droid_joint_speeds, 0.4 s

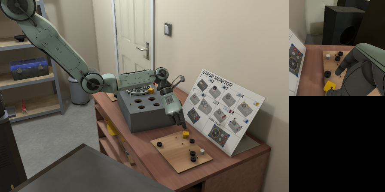R joints 14 28 64 -43 -86 120, 651 -299 88, 34 -23 -91, -56 -83 0, 23, tips 19 27 148, 20 86 150, 8 52 89, -13 49 79. Torso joints 794. Base. Camera -69 -1046 747, 49 75 -45, 83 -56 -2

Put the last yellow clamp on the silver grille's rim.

[0.00, 0.12, -0.38, -0.04, 0.08, 0.34, 0.80, 0.000, 0.000, 0.000, 0.000, 0.000, 0.000, 0.000, 0.000, 0.000, 0.000, 0.000, 0.000, 0.000, 0.000, 0.000, 0.000]
